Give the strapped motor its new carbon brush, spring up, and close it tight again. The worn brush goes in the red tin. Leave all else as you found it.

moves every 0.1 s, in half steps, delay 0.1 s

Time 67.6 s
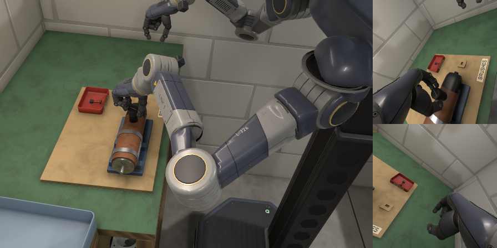C545 R489664514494600501401494515017t515525624i515570626m507544574r490540566l479539559e573662540 L478681441500600500581500441033t515477624i524430625m506429625r490460565l478461559e516637348

L502500500500392500500
L502500500498390500500e474514608
L502500500498404500500t500495500i500504500m500505500
L504498499498442500500
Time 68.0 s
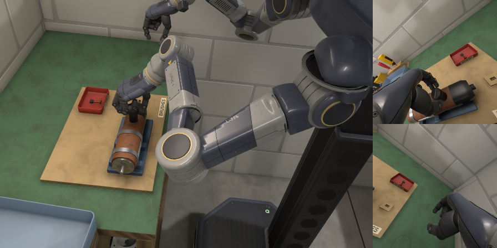C545 R489664515494600501401494515017t515525624i515570626m507544574r490540566l479539559e573662540 L477681441500600501599500515033t515477624i523429625m506429625r490460566l478461559e511641367

L506500497498476498500t500495500i500504500m500505500
L503500495498498498500t500500499i500504500m501500500
L501500496498524500500t501491498i500503499m500505498r500500499e498490476
L501500496500564500500t502480494i499508498m500510496r500500497l501499498
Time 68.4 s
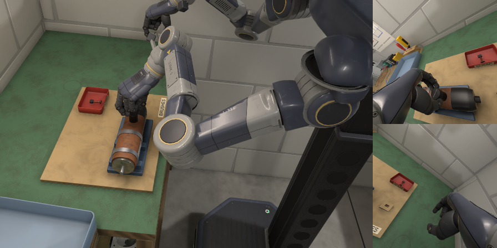C545 R489664515494600501401494515017t515525624i515570626m507544574r490540566l479539559e573662540 L477680441500600500592500540026t515474625i524433625m506433626r490460566l478461559e510642375

L504500497500596498500t502475492i499510497m499512495e516488404
L502498498500606500500t501476492r500500497l501499497
L502498498502606500500t501474491i498511497m499512495r500500497e529484408
L502498498502600500500t501472489i498513496m500514495l500500498
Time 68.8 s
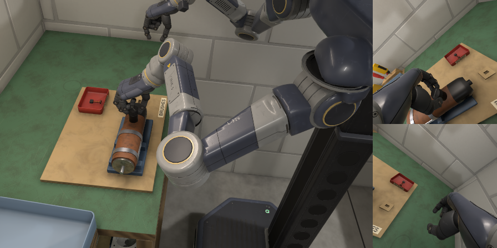C545 R490664514494600501401494515017t515525624i515570626m507544574r490540566l479539559e573662540 L478681441500600499595500470021t517471624i524435625m506435625r490460563l479460556e514639353

L502500498502592500500r500500497l500500498e514462443
L502500498502586500500m500514494l500500498
L502498500502582500500r500499497l500499498
L500498500502580500500
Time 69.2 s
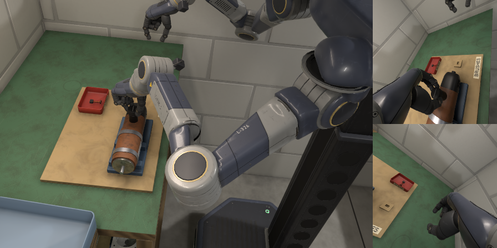C545 R490664515494600501401494515017t515525624i515570626m507544574r490540566l479539559e573662540 L478681441500600499562499421021t517470624i524435625m506434625r490460560l479460554e516633345

L500498500502580500500t500473489r500499497l500499498
L502498500500582500500
L502498500500590500500
L502498500500600500500r500499499l500499499e466492571
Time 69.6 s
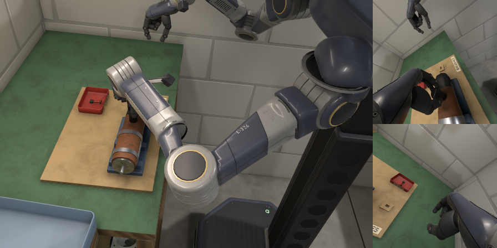C545 R490664514494600501401494515017t515525624i515570626m507544574r490540566l479539559e573662540 L477681441500600499506499400021t516470624i524435625m506434625r490459557l478459552e515634348

L502498500500606500500
L502498502500608500500t500474490m500513495
L504498501502584500500t500487496i499506498m500507498e473476590
L504498501502546500500t500501500i500499500m500499500r500501500l500501500
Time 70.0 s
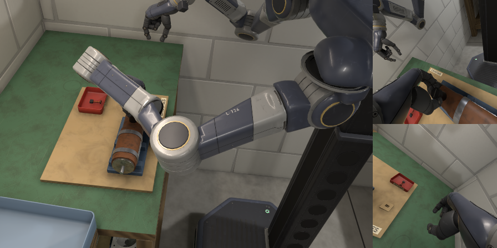C545 R489664515494600501401494515017t515525624i515570626m507544574r490540566l479539559e573662540 L477681441500600500435500424021t516470624i524435625m506434625r490458556l478458551e507631366

L504500499498490502500t500501500i500498500m500498500
L504500499498432502500t499502500i500497500m500496500e519518432
L502500498498400502500t499501499i500496500m500496500
L503500495500390500500m500498500e538520404
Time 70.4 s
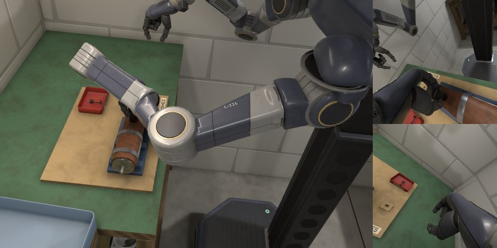C545 R489664515494600501401494515017t515525624i515570626m507544574r490540566l479539559e574662540 L477681441500600500437500422027t515475624i524433625m506433625r490459556l478459551e508631365

L504498497502396500500i500499500
L502498500502406502500t500502500r500501502l501500501
L502498500500414502500t500502501r500499505l501501503
L502498500500418502500i500499500m501499500r500501506l501503504
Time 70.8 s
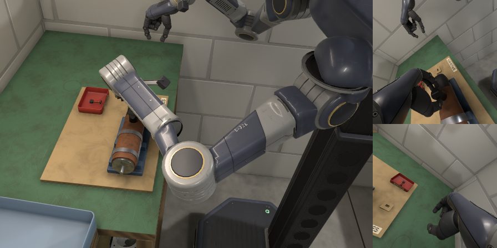C545 R490664514494600501401494515017t515525624i515570626m507544574r490540566l479539559e573662540 L477681441500600499509499400030t515475623i524430625m506431625r490459557l478459551e515634348

L502498500500422500500r500501504l500502505
L504500499502422500500r500500502
L502500500502416500500r500500502l500500503
L502498500500412502500
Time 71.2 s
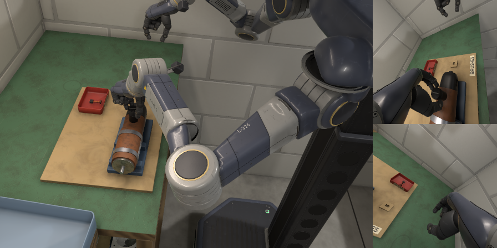C545 R489664515494600501401494515017t515525624i515570626m507544574r490540566l479539559e573662540 L478681441500600500569500428032t515477624i524430625m507430625r490460562l478461557e515633346

L502498502498406502500r500500502l501500502
L500498502500396500500r500500502e470518586
L500500500500392500500
L502500498498392500500t500498500m500501500l500500501e477512610
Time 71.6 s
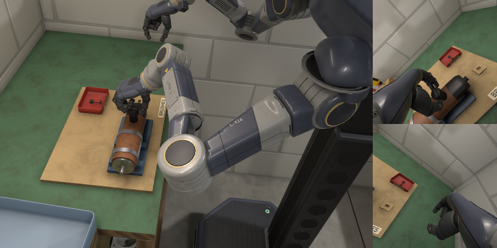C545 R489664515494600501401494515017t515525624i515570626m507544574r490540566l479539559e573662540 L477681441500600501598500483032t515477624i524429625m507430625r490460565l479461559e511636357

L504500497498418500500t500495500i500504500m500504500
L504498499498456500500
L504500497498484498500t500498500m500504500
Lt500501500i500504500m500501500
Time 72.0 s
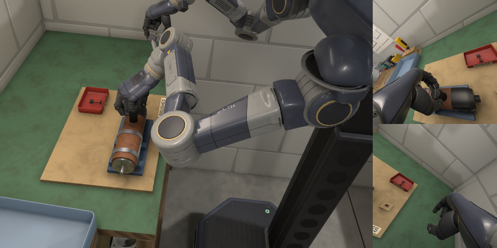C545 R489664515494600501401494515017t515525624i515570626m507544574r490540566l479539559e573662540 L477681441499600500592500540027t515474625i524432625m507432625r490460565l479461560e508639374

Lt500497499i499500500
L502500498500500500500t501484496i499505499m499506498r500500499l500500498
Lt502473491i498510497m499511495r500500497l501500497
L504500497500504500500t503469488i498514495m499514494
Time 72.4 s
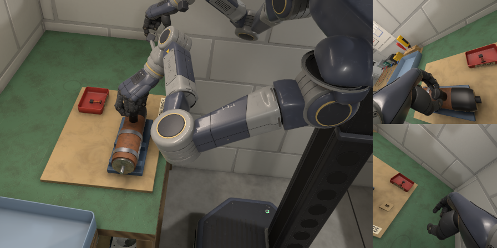C545 R489664515494600501401494515017t515525624i515570626m507544574r490540566l479539559e573662540 L477681441500600500591500541025t515473624i523434625m506433625r490460565l479461559e508639375

L501498496500510500500t503471489r500500497l501499497
L501498496500540500500i499514495m500514494r500500497e503492457
L501498496500576500500t502471489l500500498
L501498496500598500500i498513496r500500497l500500498e518484404
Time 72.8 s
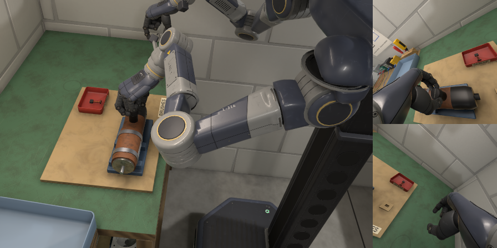C545 R489664515494600501401494515017t515525624i515570626m507544574r490540566l479539559e573662540 L477681441500600499598500521022t516471624i524435624m506434624r491460561l479460555e509638366

L501498496502604500500l500500498
L502498498502604500500r499499497l500499498e529480412
L502500498500602500500e524470427
L502500498500594500500e513462449
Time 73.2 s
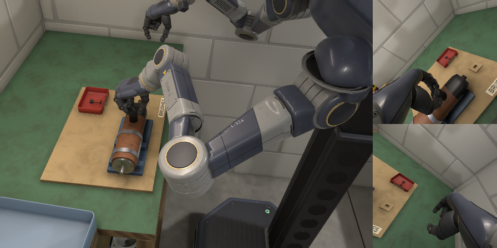C545 R489664515494600501401494515017t515525624i515570626m507544574r490540566l479539559e573662540 L478681441500600499585499448022t516471624i523434625m506434624r490459558l479460553e514633348

L502498498502584500500t501471489i499514496m499514495r500499499l500499499
L502498498502580500500
L500498498502580500500
L500498498502580500500r500499499l500499499
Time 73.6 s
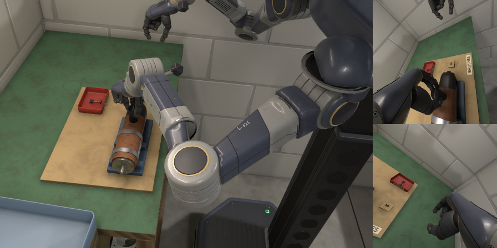C545 R489664515494600501401494515017t515525624i515570626m507544574r490540566l479539559e573662540 L478681441500600499544499410021t516471624i524435625m506434625r490459557l478459552e515629344

L500498500502584500500
L502500500502592500500e475510557
L502500500502600500500
L502498500500604500500e462482594
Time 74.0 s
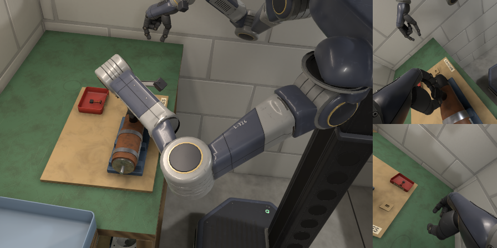C545 R489664514494600501401494515017t515525624i515570626m507544574r490540566l479539559e573662540 L477681441500600500482500402021t516471624i524435625m505434625r490458556l478458551e512633352

L502498502500592500500t500482495i498508498m500509497
L504498501500556500500t500497500i500501500m500502500
L504500499500508500500t500501500i500499500m500499500
L504500497500450500500t500501500i500497500m500497500e514510451
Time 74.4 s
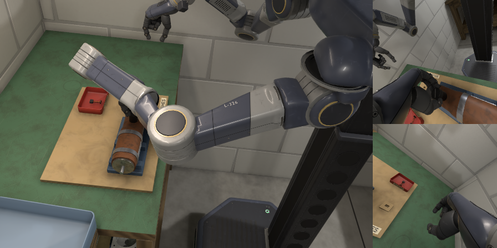C545 R489664515494600501401494515017t515525624i515570626m507544574r490540566l479539559e573662540 L477681441500600500428500430023t516472625i524434625m505435625r490458556l478458551e506630368

L504500497500410500500t500502499i500496500m500496500
L504500497500396500500m500496500e535514411
L502498500500398500500i500499500m500499500
L502496500502408502500t500502500r500501502l500501502e526490441
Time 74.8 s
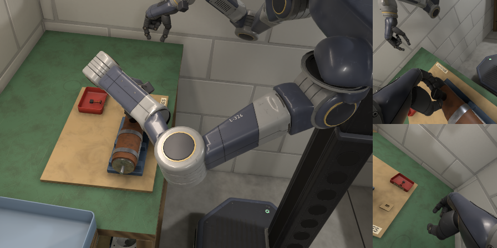C545 R490664514494600501401494515017t515525624i515570626m507544574r490540566l479539559e573662540 L477681441500600499484499401030t516475624i524430625m505430625r490458556l478458551e513632350

L502498500502418502500t499502500m501500500r500501504l500501503
L502498500502422500500l501502505
L504500501500424500500r500501506l500501503e503494491
L504500499500424500500i499499500l501502504
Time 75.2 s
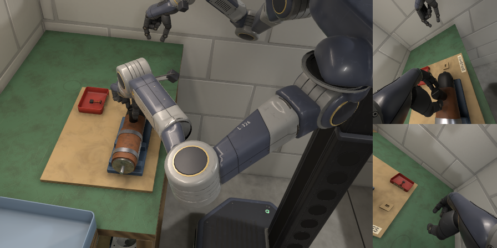C545 R490664515494600501401494515017t515525624i515570626m507544574r490540566l479539559e573662540 L477681441500600500538500407031t515477624i524430625m506430625r490459559l478459554e515629344

L502498500500420500500r500501505
L500498500500414500500r500500502l501501503
L502498502500408502500r500500502e475514557
L502500500500402502500
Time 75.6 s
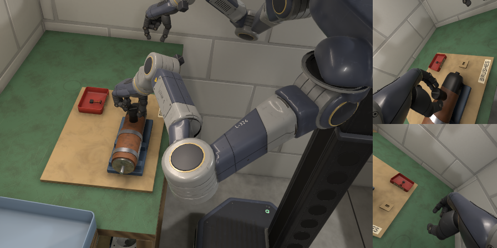C545 R490664514494600501401494515017t515525624i515570626m507544574r490540566l479539559e573662540 L477681441501600500588500452032t515477624i523429625m506430625r490460565l479461559e512632351

L502500500498396500500e470516597
L502500500498392498500
L502498500498410500500t500496500i500504500m500505500e484510592
L504500497498446500500
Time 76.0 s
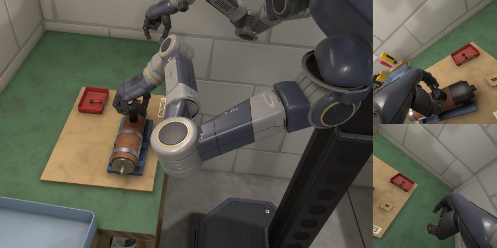C545 R489664515494600501401494515017t515525624i515570626m507544574r490540566l479539559e573662540 L477681441500600501598500518032t515477624i523429625m506430625r490460566l479461559e508635367

Li500504500m500505500
L503500495500502498500t500500501i500504500m500500499
L504500497500528498500t500492498i500504499m500505498r500500499
L502500498500566500500t501480494i499508497m499510496r500500497l500499498e507488436
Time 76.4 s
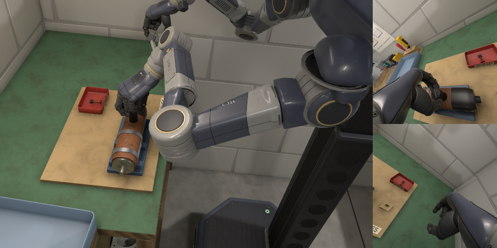C545 R489664515494600501401494515017t515525624i515570626m507544574r490540566l479539559e573662540 L477681441500600500592500539026t515474624i523434625m506433626r490460566l479461559e507635373

L502500498500594500500t503470489i498513495m499515494l501500497
L504498497500602500500r500500497l501500497e524482402
L504498497500600500500i499513496m500514494r500500497l501500498
L502498498502594500500t501472489i499514496r500500497l500500498e526478426
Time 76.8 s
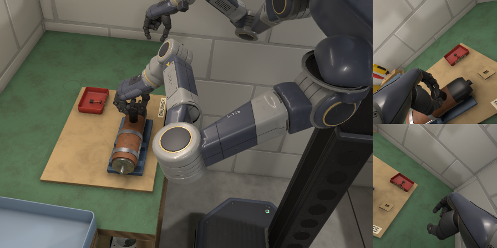C545 R490664515494600501401494515017t515525624i515570626m507544574r490540566l479539559e573662540 L477681441500600499598500479022t516472624i523435625m506435625r490460563l479461557e510632357

L502498498502588500500r500500497l500500498e519464444
L502498498502582500500m499515494r500500497l500500498
L502498498502576500500
L502498498502574500500r500499498l500499498
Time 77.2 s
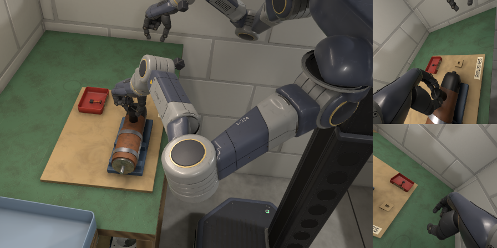C545 R489664515494600501401494515017t515525624i515570626m507544574r490540566l479539559e574662540 L477681441500600499564499423021t517471624i524435625m506435625r491460559l479461554e514626345

L502498498502576500500
L500498500500578500500
L500498500500582500500t500473489r499499499l500499499
L502498500500594500500e472510562
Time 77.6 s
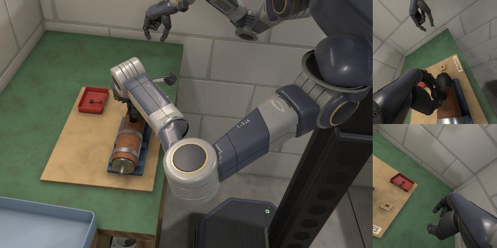C545 R490664515494600501401494515017t515525624i515570626m507544574r490540566l479539559e574662540 L477681441500600499505499400021t517471624i524435625m506435625r491459558l479460552e513630349

L502498500500602498500
L502498500500604498500r500499499l500499499e463486600
L502498500502584500500t500486496i499507498m500508497
L502498500500548500500t500499500i500499500m500501500r500501500l500501500
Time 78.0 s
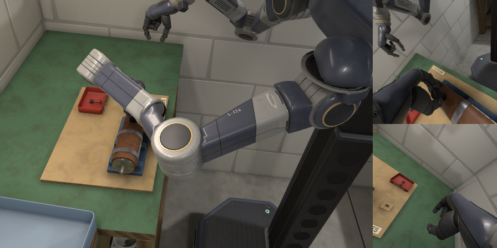C545 R489664515494600501401494515017t515525624i515570626m507544574r490540566l479539559e573662540 L477681441500600500437500423021t517471624i524435625m506435625r490458556l478458551e507629366

L504498499498498500500t500501500i500498500m500498500r500501501l500501501
L504500497498446500500t500502500i500497500m500497500e515508447
L502500498500414500500t500502499i500496500m500496500
L504498497500404500500i500498500e532508415
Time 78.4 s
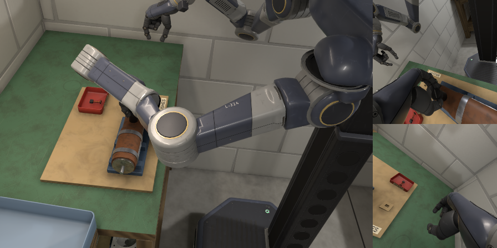C545 R489664515494600501401494515017t515525624i515570626m507544574r490540566l479539559e574662540 L477681441500600500441500419026t516474624i524433625m506433625r490459557l478459552e508629363

L504498497500406500500t500502500m500499500r500500501l501500501
L502498500502412502500t499502500r500500502l501501502
L502498500502418502500t499501501i500499500m500499500r500502503l501501504e515472459
L504498499500424500500r500501505l500501503e506470477
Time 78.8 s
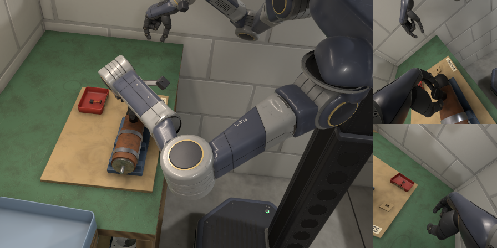C545 R490664514494600501401494515017t515525624i515570626m507544574r490540566l479539559e573662540 L477681441500600500507500400031t517476624i524431625m506430625r490459558l478460553e514629347

L504500499500428500500
L502500500502426500500t499500500i499500500l500500502
L502498500500424500500r500500502
L502498500500422500500r500500502
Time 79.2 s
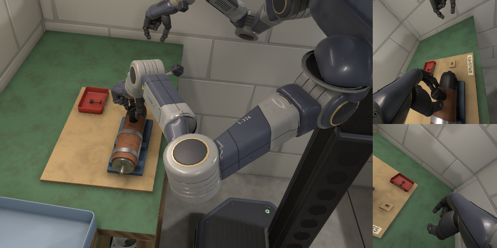C545 R489664515494600501401494515017t515525624i515570626m507544574r490540566l479539559e574662540 L478681441500600500559500419032t516477624i524430625m506429625r490460563l478461556e514624344

L502500500500414500500r500500502l500500502
L500500500500406500500
L500498500500402500500r500499501e470518586
L502498500498402500500l501500501
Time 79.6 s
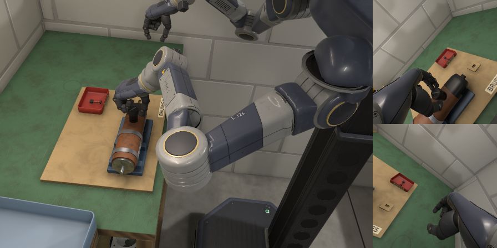C545 R490664514494600501401494515017t515525624i515570626m507544574r490540566l479539559e573662540 L477681441500600501595500470032t515477624i523430625m506429625r490460565l478461558e510628354

L502498500498402500500e479516601
L504500497498406500500t500497500i500502500m500503500
L504502497498432498500t500495500i500509500m500505500
L504502497498466498500i500503500
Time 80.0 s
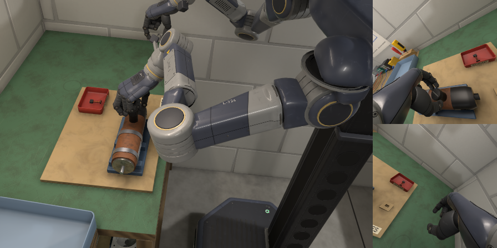C545 R489664515494600501401494515017t515525624i515570626m507544574r490540566l479539559e573662540 L477681441499600501589500546030t515476624i523431625m506431625r490459566l479461559e506633376

L503500495498488498500t500496500i500504500m500505500
Lt500496499m500502499
Lt501485496i499508498m500506497r500500498l500500498
Lt502474491i498513496m500511495r500500497
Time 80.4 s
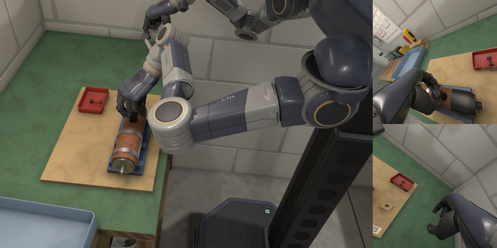C545 R489664515494600501401494515017t515525624i515570626m507544574r490540566l479539559e573662540 L477681441500600500584500554024t515473624i524435625m506434625r490459566l479461559e506633378

Lt503470489i498515495m500513495l500500497
L504498497500504500500i498516495m500514495r500500497
L502498498500514500500t503473490i498515495m499512495r500500497l501499498e498490486
L502498498500546500500t502480494i498512497m499510497l501499498
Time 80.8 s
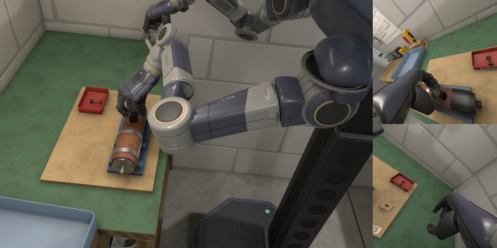C545 R490664515494600501401494515017t515525624i515570626m507544574r490540566l479539559e573662540 L477681441500600500586500552021t515471624i525436625m506435625r490460562l479460556e506633378

L502498498502578500500r500500497l501499498e507484424
L502500498502592500500l500500498
L502500498500596500500m500509496r500499497l500500498e520482407
L504500497500596500500t502476492i497513496m500510496l500500498
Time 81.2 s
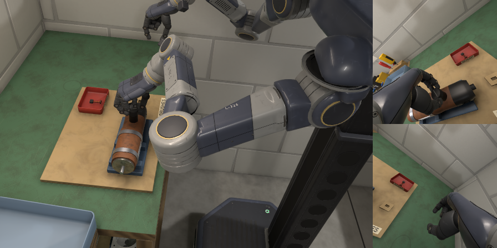C545 R490664514494600501401494515017t515525624i515570626m507544574r490540566l479539559e573662540 L477681441500600500600500497021t516472624i524436626m505436625r490460559l479459553e508630364

L504500497502596500500t502473490i497514495m500511495e529482420
L504500497502590500500t502470488i497516494m500512494r499499498l500499499
L504500497502582500500e515468459
L502500498502576500500l500499499
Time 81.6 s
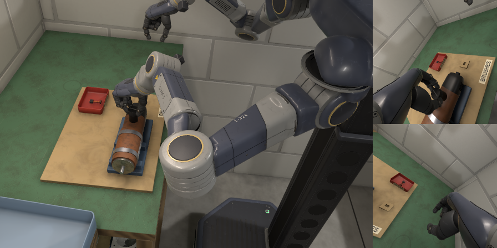C545 R489664515494600501401494515017t515525624i515570626m507544574r490540566l479539559e574662540 L477681441500600499575500434021t516471624i524435625m505435625r490458557l479459552e513626347

L502498500502572500500t502472489r500499499
L502498500500570498500
L502498500500564500500
L502498500502554500500
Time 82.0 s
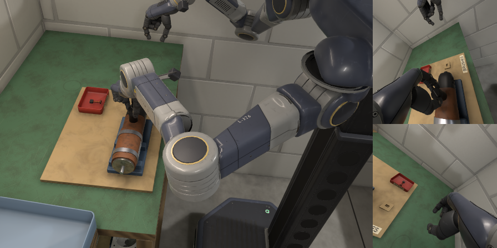C545 R489664515494600501401494515017t515525624i515570626m507544574r490540566l479539559e573662540 L477681441500600499531499405021t516471624i524435625m505435625r490457556l478458551e514623344

L502498500502548500500t500476491i498514495m501510496r500499500e492518522
L502498500500548500500t499480493i498513496m501508497
L504498499500548500500t499478492i498514495m501509497
L504498499500548500500t498475491i498516495m500511496
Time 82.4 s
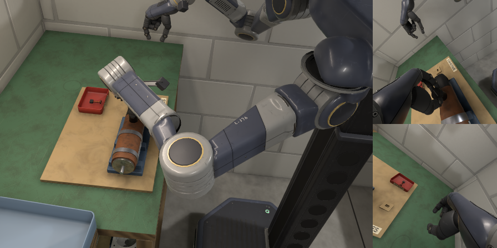C545 R489664515494600501401494515017t515525624i515570626m507544574r490540566l479539559e573662540 L477681441500600500494500400021t518471624i523435625m506436625r490457556l478458551e513628348

L504498499500548502500t498471489i498517494m500512495
L506498499500548502500e483496540
L506498499498546500500
L506498499498546500500t496471488
